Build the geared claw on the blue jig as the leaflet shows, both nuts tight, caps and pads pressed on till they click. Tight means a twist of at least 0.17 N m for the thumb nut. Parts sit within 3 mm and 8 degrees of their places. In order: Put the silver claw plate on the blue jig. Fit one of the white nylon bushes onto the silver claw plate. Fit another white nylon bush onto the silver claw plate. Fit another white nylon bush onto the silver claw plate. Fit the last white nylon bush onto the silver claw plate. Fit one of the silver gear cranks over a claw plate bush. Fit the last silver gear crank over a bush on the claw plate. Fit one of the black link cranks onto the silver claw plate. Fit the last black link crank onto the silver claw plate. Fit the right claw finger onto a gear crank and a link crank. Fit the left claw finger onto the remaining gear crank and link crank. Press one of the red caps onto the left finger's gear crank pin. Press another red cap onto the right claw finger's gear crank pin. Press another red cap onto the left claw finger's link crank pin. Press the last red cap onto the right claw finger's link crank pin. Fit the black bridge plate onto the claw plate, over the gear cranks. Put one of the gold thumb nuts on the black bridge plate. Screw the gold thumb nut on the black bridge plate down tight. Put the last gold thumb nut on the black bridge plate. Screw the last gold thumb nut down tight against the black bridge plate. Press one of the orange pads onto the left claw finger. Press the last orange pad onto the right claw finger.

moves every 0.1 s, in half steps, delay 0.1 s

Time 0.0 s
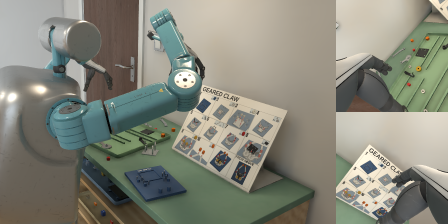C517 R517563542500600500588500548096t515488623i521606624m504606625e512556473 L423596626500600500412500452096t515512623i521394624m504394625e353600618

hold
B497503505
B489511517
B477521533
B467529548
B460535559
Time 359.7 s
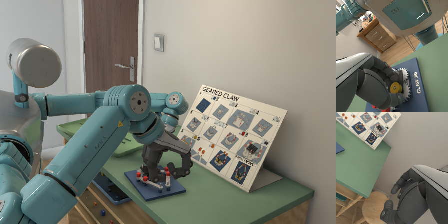C517 R504594414500600500590500544008t518530607i518563608m506543574e444586357 L493632516500600499560501580027t515475624i524433625m506433625e446592558

L500498500500498500500
L500498500500464500500e485496550
L502498501501420498500
L500500504500394500500
L497498501498388499500e440486606
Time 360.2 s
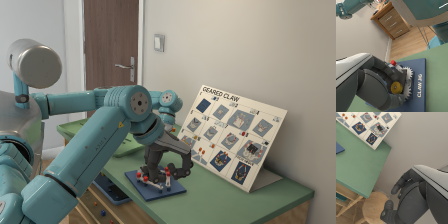C517 R504594414500600500590500544008t518530607i518563608m506543574e444587357 L493632516501600501527499596030t515476624i524431625m507431625e443591568

L497500498497390501500
L498498499496396500500e450450561
L498500499497404498500
L498500499498410499500e472432515
L498500499498416499500
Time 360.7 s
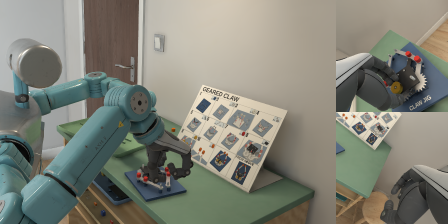C517 R504594414500600500590500544008t518530607i518563608m506543574e444586357 L493632516501600501439500579030t515476624i524431625m507431625e430582587

L498500499497416501500
L498500499497414501500e511482479
L501498498500410500500
L503500499500400500500
L501498498500390500500
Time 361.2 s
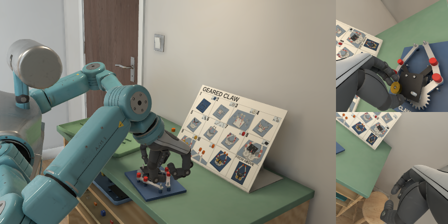C517 R504594414500600500590500544008t518530607i518563608m506543574e444587357 L493632516500600500401500513030t515476624i524431625m507431625e430572583

L500498500501386498500e542476411
L500500500501386498500
L500502500502386501500
L499502497501386503500e536512402
L499502497502386501500e534538413
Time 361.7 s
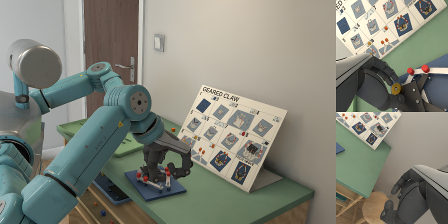C517 R504594414500600500590500544008t518530607i518563608m506543574e444587357 L493632516501600500436500423030t515476624i524431625m507431625e440569562

L498502499502400501500e531560432
L497506498501442503500
hold
L498500499500498500500
hold
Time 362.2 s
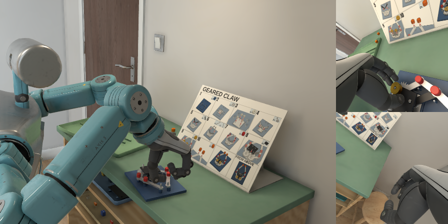C517 R504594414500600500590500544008t518530607i518563608m506543574e444586357 L493632516500600501488501401030t515476624i524431625m507431625e446577547

L500500500500500500500t500499500i500501500
Lt500495500i500505500m500504500
hold
Lt500496500i500505500m500504500
Lt500496500i500505500m500504500
Lt500501500i500505500m500504500
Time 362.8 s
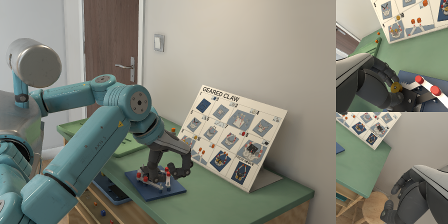C517 R504594414500600500590500544008t518530607i518563608m506543574e443586357 L493632516500600501488501401021t515472624i524436626m507435625e446577547

Li499501500m500504501
L500502500500508500500t500497499i499503499m499500500
L500502500500518500500t501488497i499506498m499503498
L500502500500534500500t502481495i498510497m499507496
L500502500500552500500t502479494i498512496m500509496e486474536
L500500500500574500500t502481494m500507497
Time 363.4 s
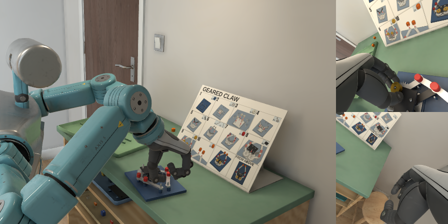C517 R504594414500600500590500544008t518530607i518563608m506543574e443586357 L493632516500600501475501403017t515470624i524438626m506438624e445576550

L500500500500590500500t501487496i499510497m500505498
L500500500499600502500t501486496i498511497
L500500500499602502500t501483495i498512496m500506498
L500502500500602500500t501481494i498513496m500507498e459506590
L500502500498602499500m500507497
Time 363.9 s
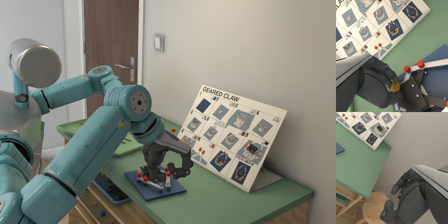C517 R504594414500600500590500544008t518530607i518563608m506543574e443586357 L493632516500600501413500450016t515470624i524438626m506439624e439573569

L498500499499602502500t502481494
L498502499499602502500t503481494
L500502500500598500500e473530547
L500500500500594500500
L500500500500590500500
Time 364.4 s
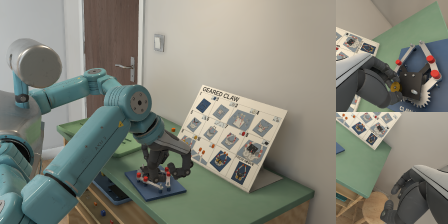C517 R504594414500600500590500544008t518530607i518563608m506543574e444587357 L493632516500600500408500538016t514469624i525439626m506438624e429579587

L500502500499590502500e506536502
L500502500500590500500
L498502499500596500500
L500502500500602500500
L500502500500604500500e549522429
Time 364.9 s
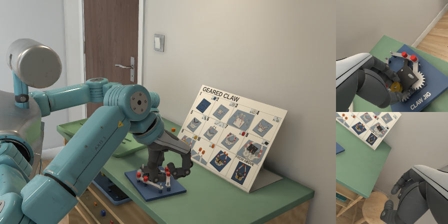C517 R504594414500600500590500544008t518530607i518563608m506543574e444586357 L493632516500600500465500594016t514469624i525439626m506439624e432589585

L498500499500604500500
L498500499503604499500
L498502499503594499500
L498500499503558499500t504480494i497513495m500506498
hold
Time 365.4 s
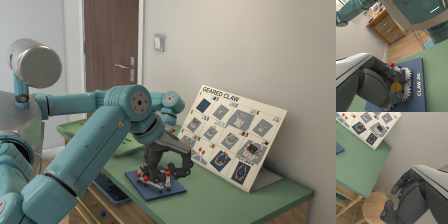C517 R504594414500600500590500544008t518530607i518563608m506543574e444586357 L493632516500600499546501589015t514470624i525439626m506439624e445593562

L499500502503504499500
hold
Lt504480493i497511496m500505498
Lt502490497i499505498m500502499
Lt500501500i501500500m500499500
Li501499500
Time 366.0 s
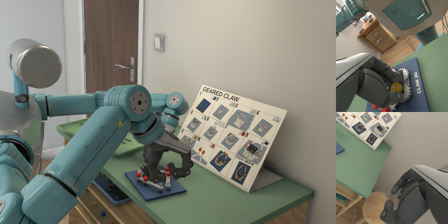C517 R504594414500600500590500544008t518530607i518563608m506543574e444586357 L493632516500600498560502580016t514470624i524439626m507439624e446592558

Lt500501500i500499500m500498500
Lt500501500i500498500m500498500
Lt500503500i500497500m500497500
Lt501505500i500493500m500494500
Lt501503500i499494500
Lt501501500
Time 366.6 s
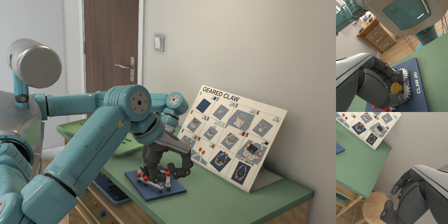C517 R504594414500600500590500544008t518530607i518563608m506543574e444586357 L493632516500600499560501580023t514474624i525436626m507436625e446592559

Lm500499501
L500498500500472500500e488498537
L502498501500428500500t500499500
L501498503500396500500e451500615
L499500502498386499500
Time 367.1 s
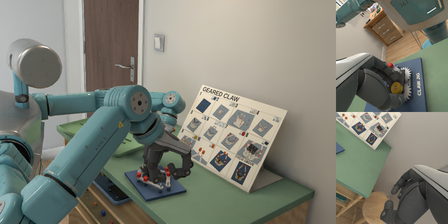C517 R504594414500600500590500544008t518530607i518563608m506543574e444586357 L493632516500600500540500591030t515476624i524430626m507431625e443592567

L497498498498390499500e442476591
L497498498497396501500e449458565
L498498499496402500500e456440543
L498498499497410498500
L498500499498416499500
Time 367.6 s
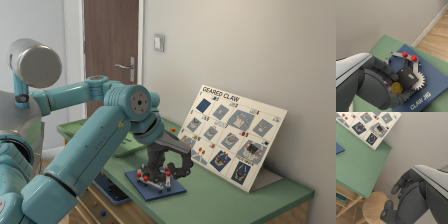C517 R504594414500600500590500544008t518530607i518563608m506543574e444586357 L493632516500600500448500585030t515475624i524430626m507431625e430584587

L498500499500416500500
L499500497500414500500e509480482
L501500498498410499500
L503500499498402499500
L501498498500394500500
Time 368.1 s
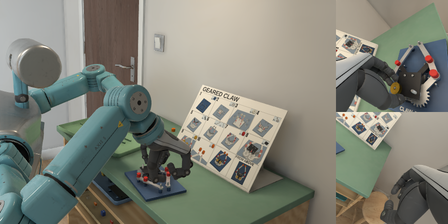C517 R504594414500600500590500544008t518530607i518563608m506543574e444586357 L492632516500600500403500525030t515475624i524430626m507431625e430574584

L501500498500388500500e545480415
L500500500500386500500
L499500502502386501500e539486397
L498502499502386501500e533492395
L501502498502386501500e532520404
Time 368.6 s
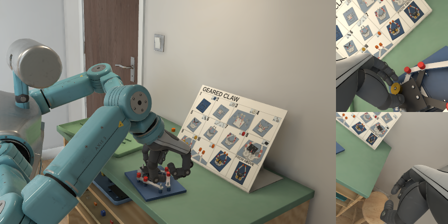C517 R504594414500600500590500544008t518530607i518563608m506543574e444587357 L493632516500600500426500433030t515475624i524430626m507431625e440570563

L499502497500394500500e533552422
L497504498502432501500
L497504501502474501500
hold
hold
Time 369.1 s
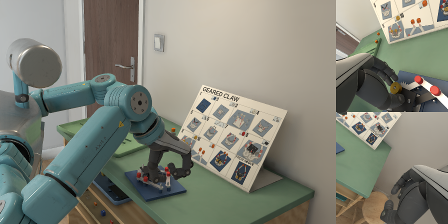C517 R504594414500600500590500544008t518530607i518563608m506543574e444586357 L493632516500600501488501401030t515475624i524430626m507431625e446577547

hold
Lt500495500i500506500m500505500
hold
Lt500495500i500506500m500506500
Lt500495500i500506500m500506500
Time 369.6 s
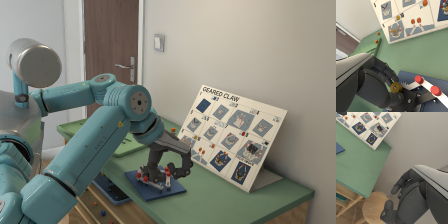C517 R504594414500600500590500544008t518530607i518563608m506543574e443586357 L493632516500600501488501401022t515472624i524435626m507435626e446577547

Lt500501500i500501500m500503500
Lt501493498i499504498m500503498
Lt502485495i499508497m499506496
Lt502481494i499509497m499507496
L500500500500504500500
L500500500500514500500i498510497m500508497
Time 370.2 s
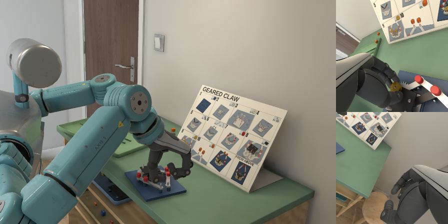C517 R504594414500600500590500544008t518530607i518563608m506543574e443586357 L493633516500600501487501401016t515469624i524438625m506438625e446577547

L500500500500530500500
L500500500500550500500t501483494e485470535
L500500500500570500500t501482494
L500500500499586502500i498510497m500508497
L500500500499598502500t501481494i498511497
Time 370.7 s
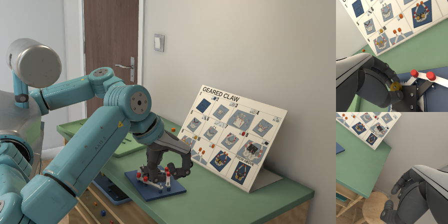C517 R504594414500600500590500544008t518530607i518563608m506543574e443586357 L493633516500600501447501415015t516468624i524438625m506438625e443572554

L500500500500602500500
L500500500500602500500
L500500500499602502500e460516586
L500500500499602502500
L500500500499602502500e462526568
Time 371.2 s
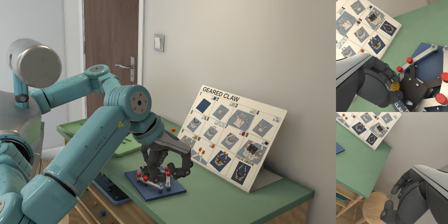C517 R504594414500600500590500544008t518530607i518563608m506543574e444586357 L493633516500600501400500490015t516468624i525438626m506438625e435573576

L500500500498600499500
L500500500498594499500
L500500500500590500500
L500500500500590500500e505534503
L500502500500590500500
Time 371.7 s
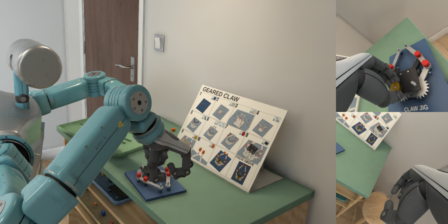C517 R504594414500600500590500544008t518530607i518563608m506543574e444587357 L493632516500600500428500569015t516468624i525438626m506438625e429582588

L500502500500594500500
L500502500500600500500e542538453
L500500500500604500500
L500500500501604498500t500481493i497511496
L501502498501604498500
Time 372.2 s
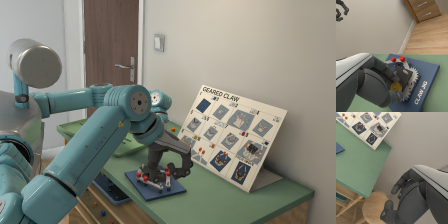C517 R504594414500600500590500544008t518530607i518563608m506543574e444586357 L493632516500600499507501600015t516468624i525438626m506438625e437591580

L499500497503600499500
L498500499503566499500
L498500499503528499500
hold
hold
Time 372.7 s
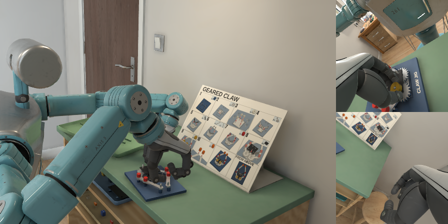C517 R504594414500600500590500544008t518530607i518563608m506543574e444586357 L493633516500600498560502580015t515469624i524439625m506439625e446593559

hold
Lt500489497i499506498m500504498
L500498500t500499500i500501500m500501500
Lt500501500i500499500m500499500
Lt500501500i500498500m500498500
Lt500501500i500498500m500498500
Lt500502500i500497500m500497500
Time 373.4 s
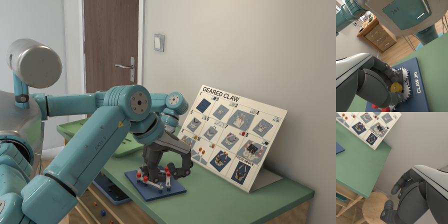C517 R504594414500600500590500544008t518530607i518563608m506543574e444586357 L493632516500600499560501580019t515471624i524437626m506438625e446592559

Lt500505500i500494500m500494500
Li500495500
Lt500502500i500497500
Lm500499500
L500500500500480500500e493494526
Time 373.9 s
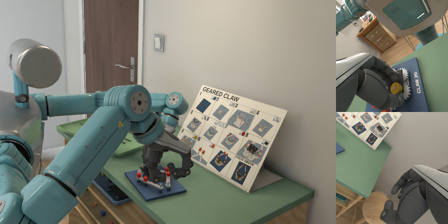C517 R504594414500600500590500544008t518530607i518563608m506543574e444586357 L493632516500600499560501580030t515476624i524431626m506431625e446592559

L500500500500440500500
L501498503500408500500
L499498502500396500500e447496606
L500498500498394499500
L498498499498394499500e446466575
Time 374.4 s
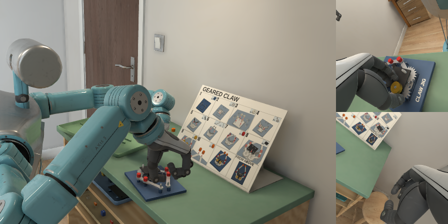C517 R504594414500600500590500544008t518530607i518563608m506543574e444586357 L493632516500600501499499600030t515476624i524431626m506431625e439592576

L498500499496398500500e452448553
L498500499496406500500
L498498499498412499500e476432508
L500498500498416499500
L498500499498416499500e501462484
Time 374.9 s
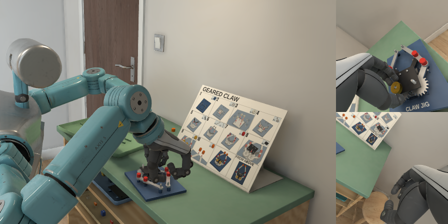C517 R504594414500600500590500544008t518530607i518563608m506543574e444586357 L493632516500600501423500564030t515476624i524431626m506431625e428578588

L498500499500410500500e515486476
L501500498500402500500
L501498498498396499500
L501498498500394500500
L501500498500394500500e542482411
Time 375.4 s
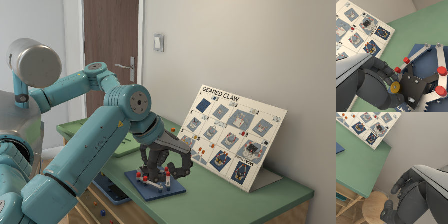C517 R504594414500600500590500544008t518530607i518563608m506543574e444586357 L492632516500600500401500485030t515476624i524431626m506431625e433572579

L501502498502394501500
L500502500502392501500
L498502499502392501500e532510409
L498502499502412501500
L497500498502454501500
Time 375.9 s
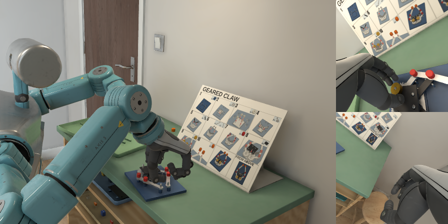C517 R504595414500600500590500544008t518530607i518563608m506543574e444586357 L493632516500600500455500411030t515476624i524431626m506431625e442571556

L498502499500486500500
hold
hold
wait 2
Lt500495500i500506500m500505500
hold
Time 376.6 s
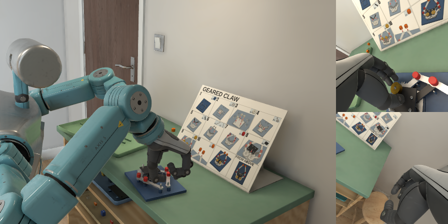C517 R504594414500600500590500544008t518530607i518563608m506543574e444586357 L493632516500600501466501406030t515475624i524431626m506431625e444572551

Lt500495500i500506500m500505500
Lt500495500i500506500m500505500
Lt500501500i500504500m500505500
Lt500501500i500501499m500505500
L500502500500504500500t501489497i499507498m500503498
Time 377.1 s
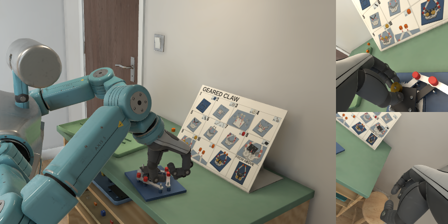C517 R504594414500600500590500544008t518530607i518563608m506543574e444586357 L493632516500600501466501406019t515472625i524438626m506438626e444572551

L498502499500514500500t502477493i498511496m500507496
L498502499500530500500t504468487i497516494m499512493
L500502500500548500500t503476491i497514495m500509495
L502500501500564500500t502480493i497513496m500508497e481486552
L502500501500578500500t502479493i497514495m500508497
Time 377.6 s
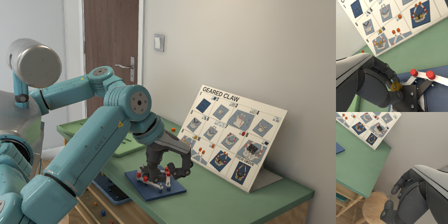C517 R504594414500600500590500544008t518530607i518563608m506543574e444586357 L492633516500600500448501415015t515468624i524438626m506439624e443571556

L500500500500586500500t501480493m500507497
L500500500500588500500t501478492m500508496e468504577
L500502500500588500500t501480494m500508497
L500502500500588500500t501480493e465516570
L500500500500572500500
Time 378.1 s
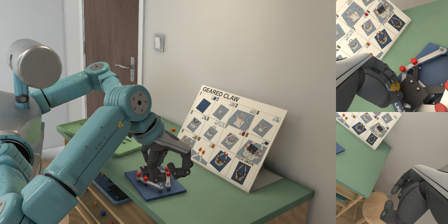C517 R504594414500600500590500544008t518530607i518563608m506543574e444587357 L493633516501600501404501474015t515469624i524438626m506439624e435571574

L498500499500540500500t501477492i498515495m499509496
Lt501478492i498514495m499508496
Lt501476491i498516495m500509496
Lt501473489i498517493m500510495
Lt501472488i497518493m500511495
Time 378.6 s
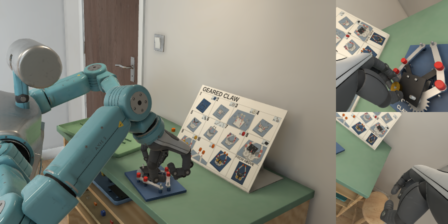C517 R504594414500600500590500544008t518530607i518563608m506543574e444587357 L493633516501600500400501507015t516469624i524438626m506440625e431573581

L498502499499506502500t501472489
L500502500500512500500i496517494
L500502500500516500500
L500502500500516500500
L500502500502516501500
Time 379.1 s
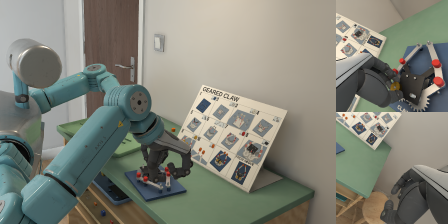C517 R504594414500600500590500544008t518530607i518563608m506543574e444587357 L493633516501600500401501515014t516468624i525438626m505440625e431574583

L501502498502518501500
L501502498500518500500
L500502500499518502500
L500502500499518502500e493498507
L499502497500518500500
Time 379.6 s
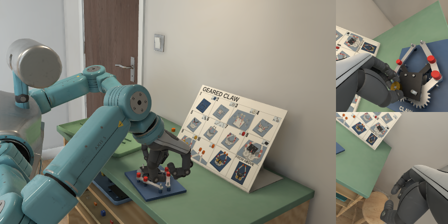C517 R504594414500600500590500544008t518530607i518563608m506543574e444587357 L493633517501600500404501529014t517468624i525439626m505440624e429576585

L499502497500516500500t498473488m500510495
L499502497500516500500
L498502499500512500500
hold
hold
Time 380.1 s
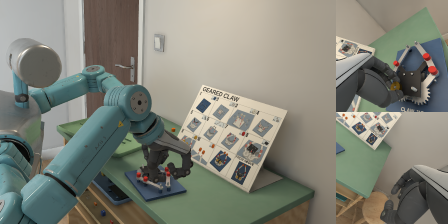C517 R504594414500600500590500544008t518530607i518563608m506543574e443586357 L493633517501600500409501542013t517468624i525439626m505440624e428576587

L501502498502508501500
L501502498502514501500
L499502497500518500500
L498502499499518502500
L500502500499518502500t497473489
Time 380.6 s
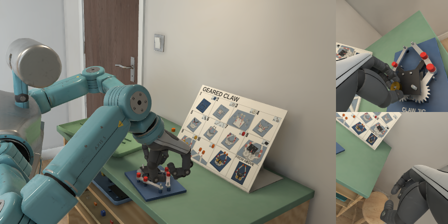C517 R504594414500600500590500544008t518530607i518563608m506543574e443586357 L493633516501600500413501549013t517468624i525439626m505440624e428577587

L501502498502518501500
L499502497502518501500
L498502499500518500500
L498502499500518500500
L499502497500518500500
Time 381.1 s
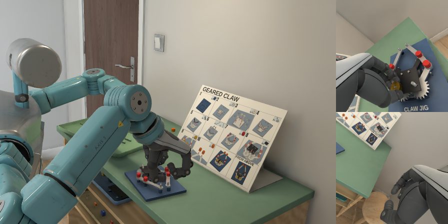C517 R504594414500600500590500544008t518530607i518563608m506543574e443586357 L493633517501600499422501563013t517468624i525439626m505440624e428579588

L499502497502518501500
L498502499502516501500
L499502497500512500500t495473489m501509496
L498502499
hold
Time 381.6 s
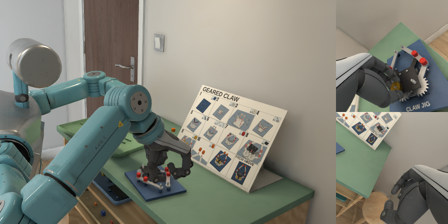C517 R504594414500600500590500544008t518530607i518563608m506543574e443586357 L493633517501600499430502571013t516468624i525439626m505441624e428582589

hold
L498502499502506501500
L498502499502514501500
L498502499502518501500
L498502499499518502500
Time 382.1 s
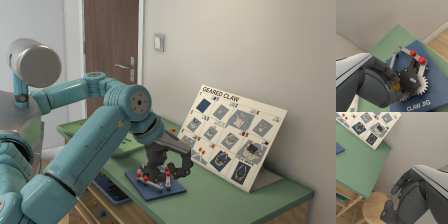C517 R504594414500600500590500544008t518530607i518563608m506543574e443586357 L493633517501600500434501575014t515468624i525439626m506440624e429583589

L498502499499516502500e505504496
L498502499502518501500
L498502499502518501500
L497502498502518501500
L497502498500518500500
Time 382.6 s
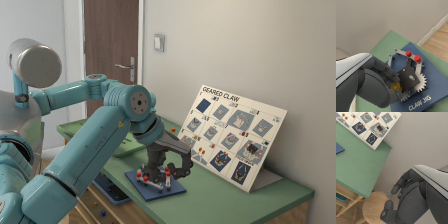C517 R504594414500600500590500544008t518530607i518563608m506543574e444586357 L493633517501600499446501584014t515468624i525439626m506440624e430585588

L497502498500518500500
L498502499502518501500
L497502498502516501500
hold
L497502498500506500500
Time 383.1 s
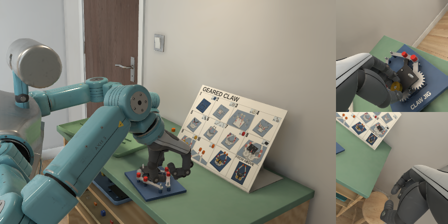C517 R504594414500600500590500544008t518530607i518563608m506543574e444586357 L493633517501600499458501591014t515468624i525439626m506440624e431587587

hold
Lt498473489i496517493
hold
L497502498502504501500
L498502499502510501500
L498502499502516501500
